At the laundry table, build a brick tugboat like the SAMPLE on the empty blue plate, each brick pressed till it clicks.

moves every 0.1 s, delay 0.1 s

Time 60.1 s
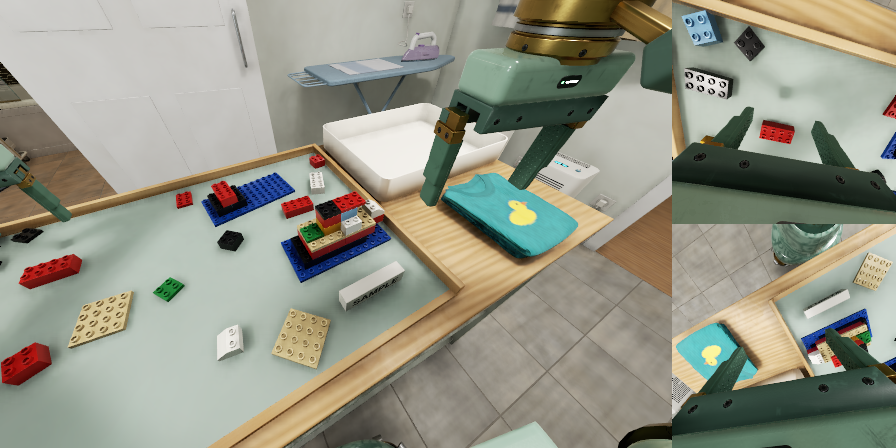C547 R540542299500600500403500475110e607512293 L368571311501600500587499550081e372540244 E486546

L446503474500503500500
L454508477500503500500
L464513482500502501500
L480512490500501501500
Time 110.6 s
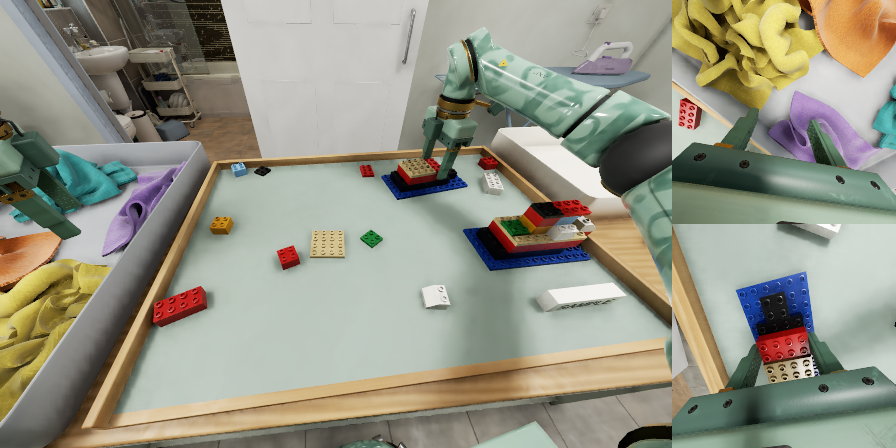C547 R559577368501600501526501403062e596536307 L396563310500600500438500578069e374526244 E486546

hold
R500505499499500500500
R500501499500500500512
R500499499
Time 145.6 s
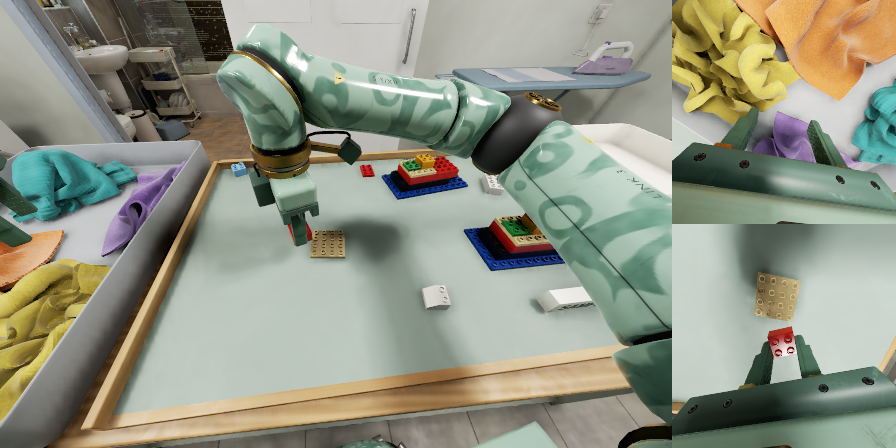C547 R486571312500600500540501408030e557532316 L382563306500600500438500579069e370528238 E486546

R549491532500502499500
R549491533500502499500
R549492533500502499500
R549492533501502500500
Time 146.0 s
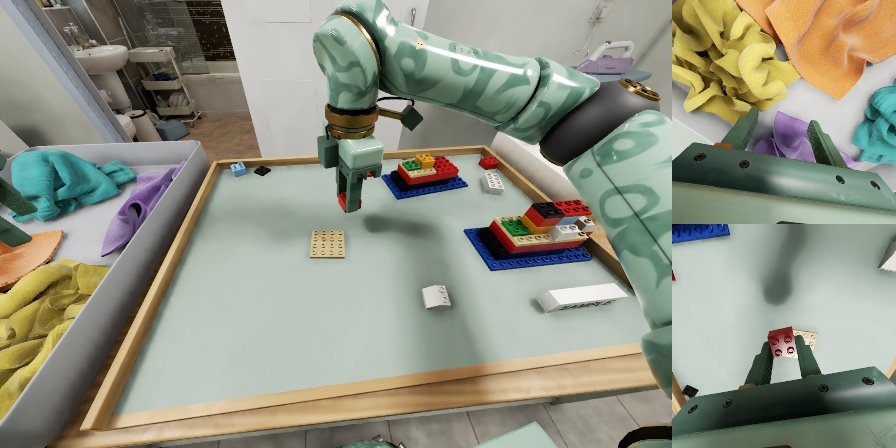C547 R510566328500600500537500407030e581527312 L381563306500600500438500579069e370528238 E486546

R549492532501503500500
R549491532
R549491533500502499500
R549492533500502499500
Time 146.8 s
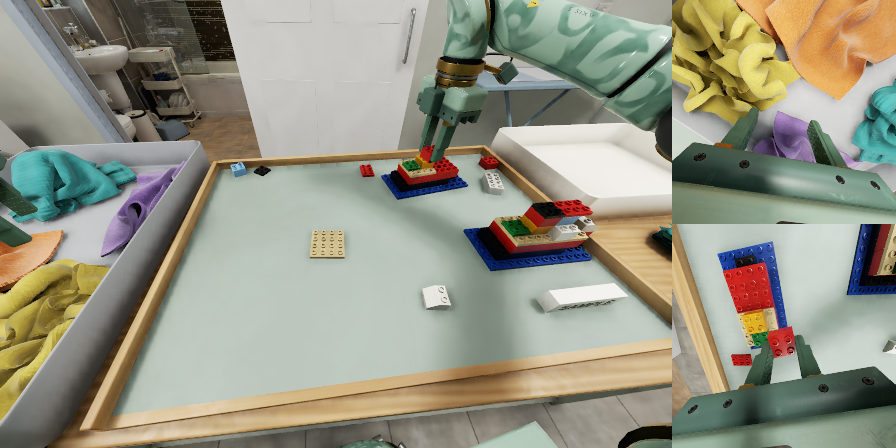C547 R551559356499600500531500405030e598522303 L381563306500600500438500579069e370528238 E486546

R547496532501502499500
R544504530500502499500
R529520520501502499500
R512533508501502499500
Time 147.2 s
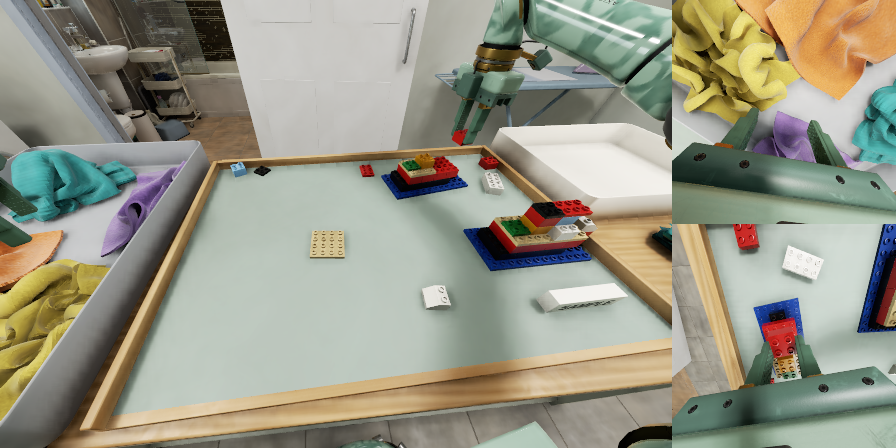C547 R572558370499600500528500404030e596520304 L381563306500600500438500579069e370528238 E486546

R503527502
R500513500 L500499499
R499504499
R499502499
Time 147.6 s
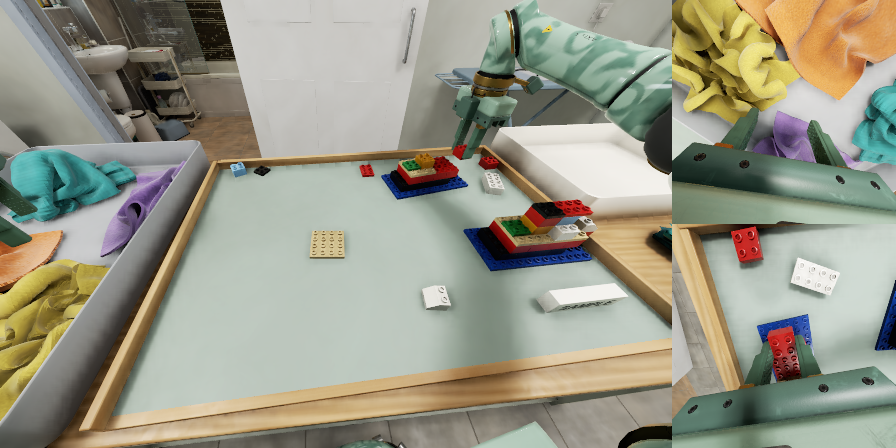C547 R575569372499600500526500403030e598526304 L381563306500600500438500579069e370527238 E486546

hold
hold
hold
R500502499
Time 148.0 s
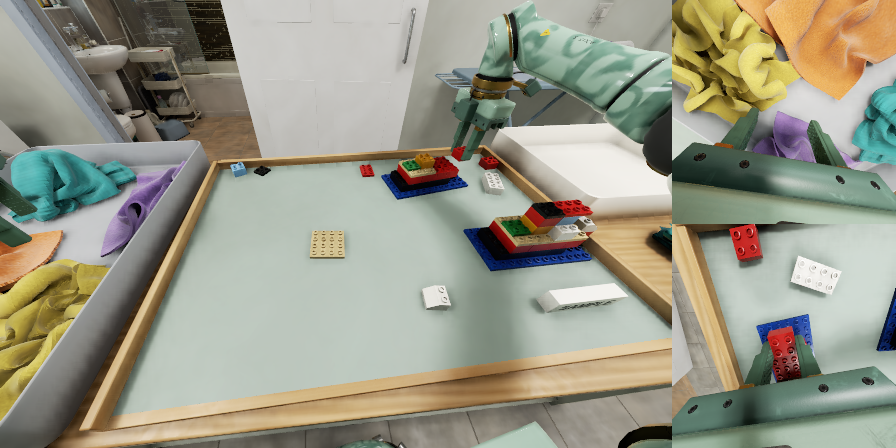C547 R575569372499600500526501403030e598527304 L381563306500600500438500579069e370528238 E486546

R499506499
R499508499
R499507500
R499508499
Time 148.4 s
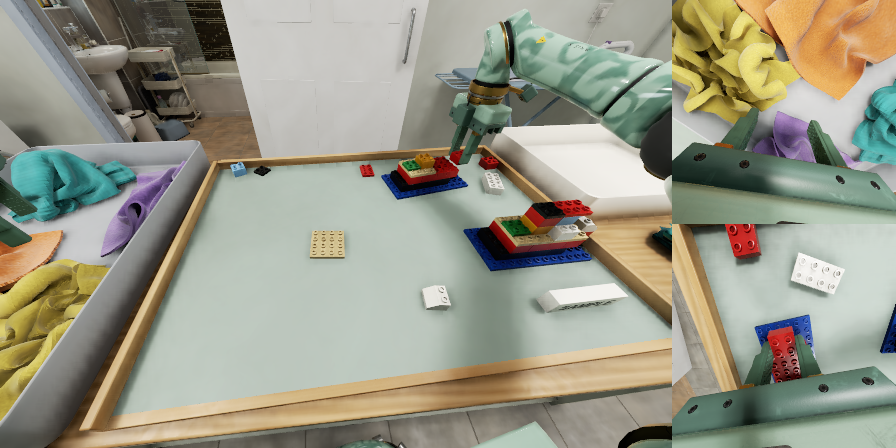C547 R574572372499600500526500403030e599528304 L381563306500600500438500579069e370528238 E486546

R499508499
R499506499
R499504499
hold
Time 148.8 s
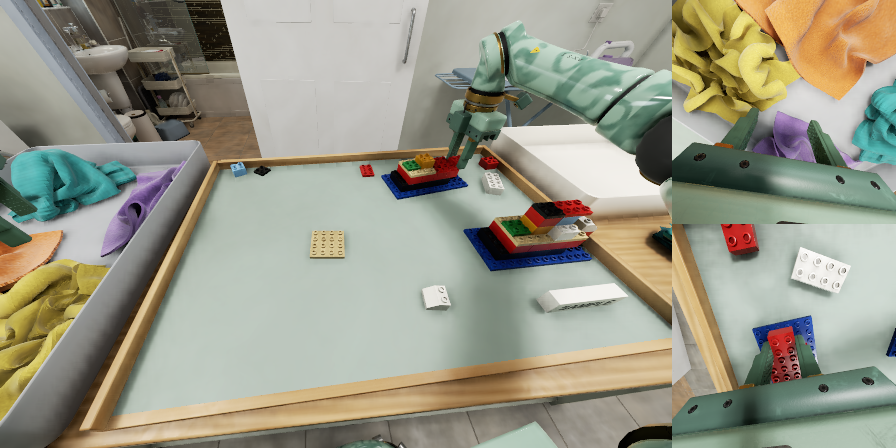C547 R574576372499600500526500403030e599530304 L381563306500600500438500579069e370528238 E486546

hold
R500500500
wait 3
R500502499
R500505500
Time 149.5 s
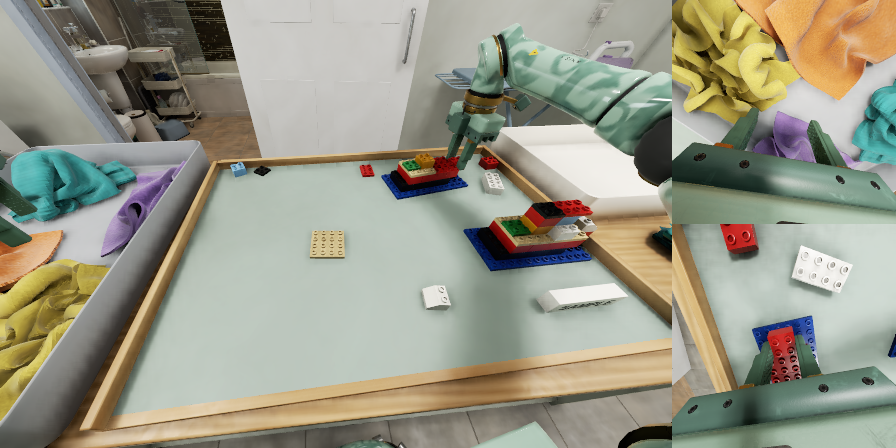C547 R574576372499600500526501403030e599530304 L381563306500600500438500579069e370528238 E486546

R501507500
R501508500
hold
R501508500
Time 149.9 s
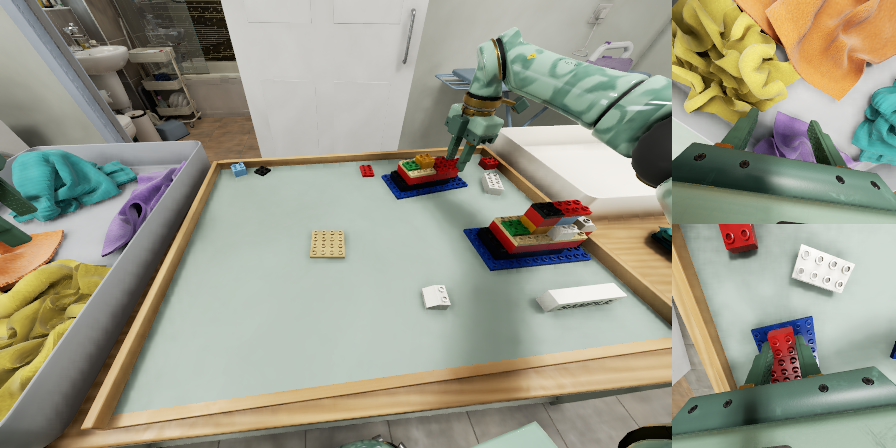C547 R574577372499600501526501403030e599531305 L381563306500600500438500579069e370528238 E486546

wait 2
R500503500
R500499500500500500512
hold
R500498499
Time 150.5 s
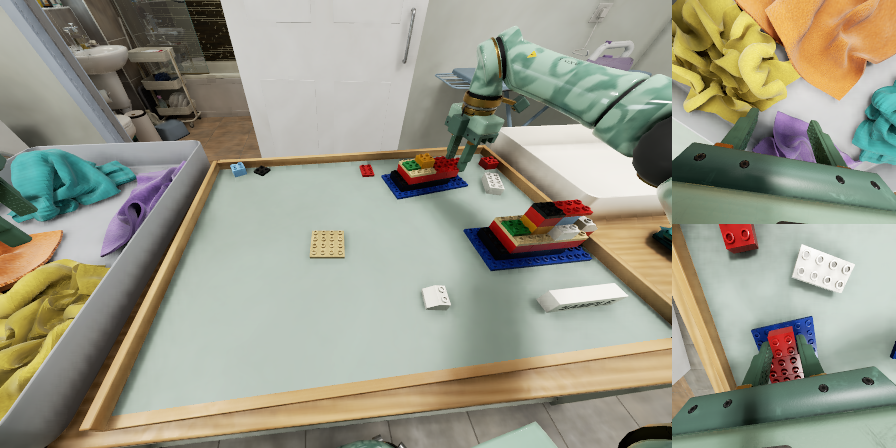C547 R573577372500600500526501403043e599531304 L381563306500600500438500579069e370528238 E486546

hold
R501496499
R500481500
R498465499500501500500
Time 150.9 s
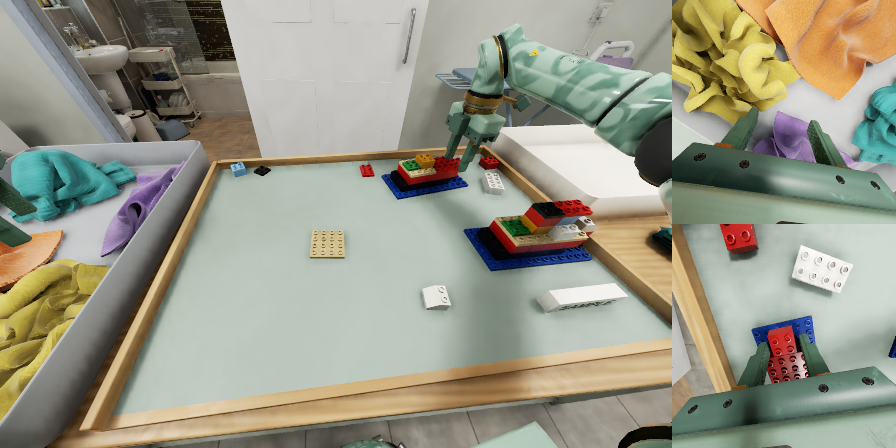C547 R574575372499600500526501403042e599530304 L381563306500600500438500579069e370527238 E486546

R488459491500503500500
R476464482500504500524
R464481473500504499500
R455498467500505500500
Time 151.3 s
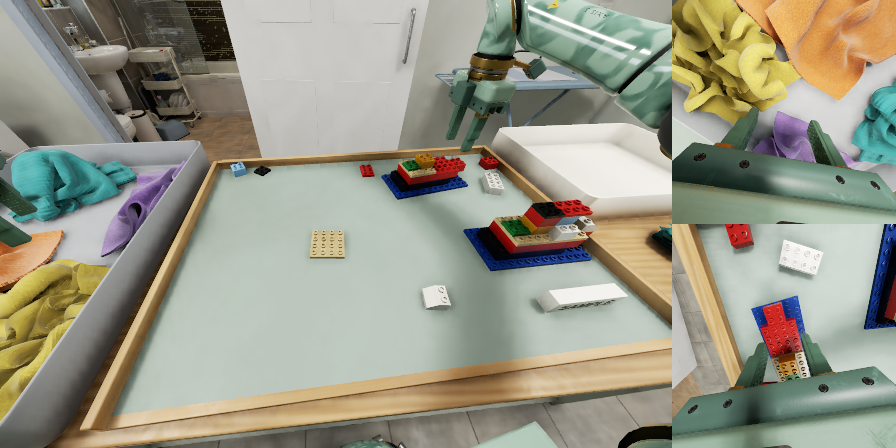C547 R566560366500600501522501402062e598522303 L381563306500600500438500579069e370528238 E486546

R451506464500505500500
R450507463499504500500
R450507463499504501500
R449508463499505501500
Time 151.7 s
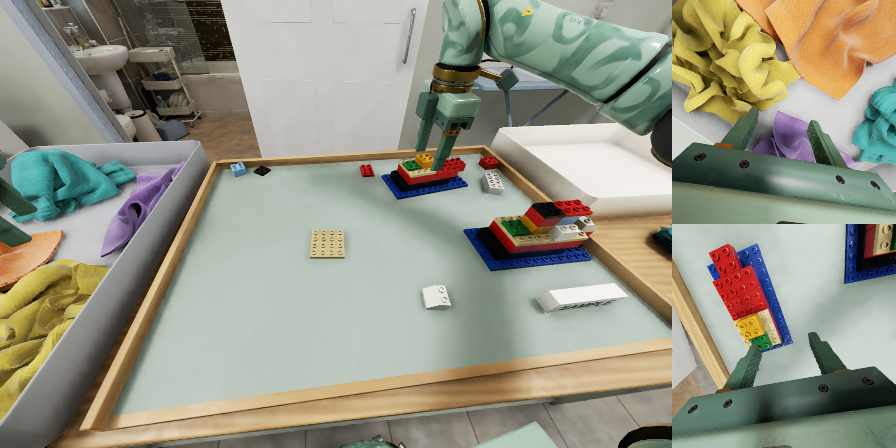C547 R545562351501600501515501401066e598524304 L381563306500600500438500579069e370528238 E486546

R450508463499505501500
R449507463499504501500
R449507463500504501500
R450507463500504501500
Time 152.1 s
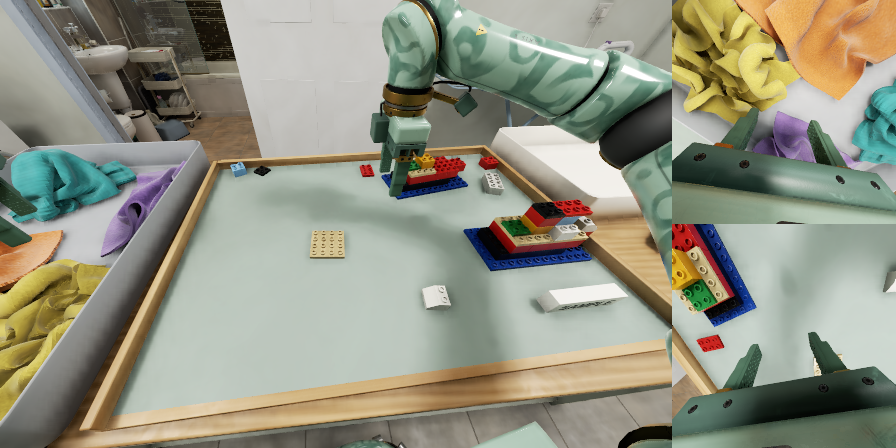C547 R523565335500600501508501400066e589527309 L381563306500600500438500579069e370528238 E486546

R450507463499504501500e461513513
R451509464499504501500
R459517470499504501500
R470522477499504501500
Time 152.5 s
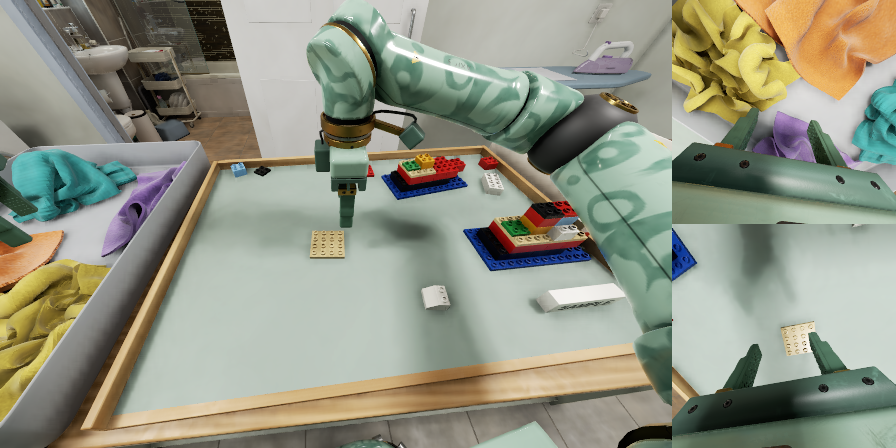C547 R501569320500600501502501400066e573532314 L381563306500600500438500579069e370528238 E486546

R485518488
R496510496
R500505499
R500503499500500500500
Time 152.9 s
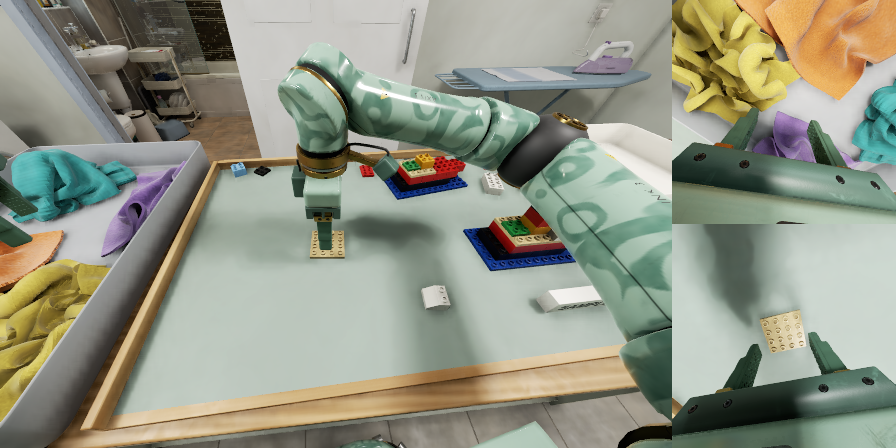C547 R496576316500600500499500400066e566538316 L381563306500600500438500579069e370528238 E486546

hold
hold
hold
R501506500500500500496
R501512500500499500500
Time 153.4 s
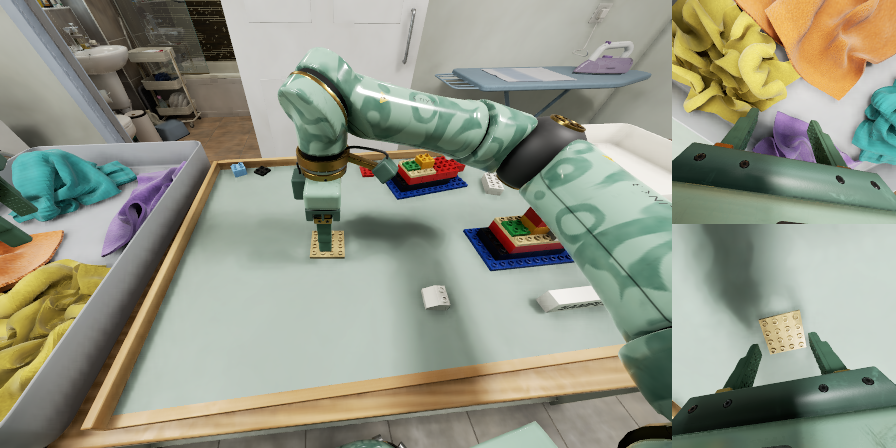C547 R495577316500600500499500400066e566539316 L381563306500600500438500579069e370528238 E486546

R500512500
R500508499
R500507499
R501507499
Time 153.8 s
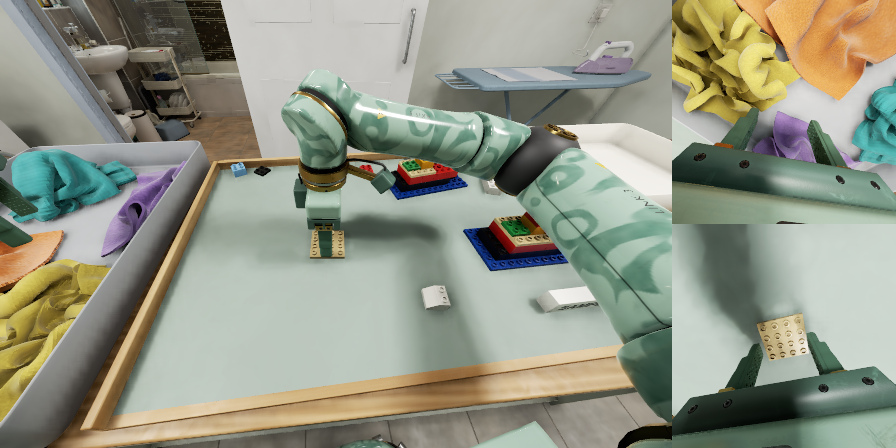C547 R496582316500600500500500400062e566542316 L381563306500600500438500579069e370528238 E486546

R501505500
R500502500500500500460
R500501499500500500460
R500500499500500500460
